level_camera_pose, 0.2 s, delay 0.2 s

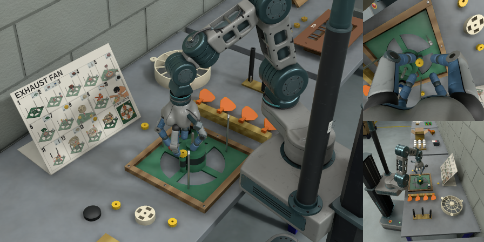R -7 1095 1261, 0 100 0, -96 0 27, 54, tips 0 -38 158, 36 0 157, 0 36 157, -40 0 157. Base. Camera 2024, 0 63 78, 100 0 0
R498774565500600500404500527054t500500500i500500500m500500500r500500500 B500500500

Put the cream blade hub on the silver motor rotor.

R491759554500600500404500527068t500494500i508500500m500508500r495500500
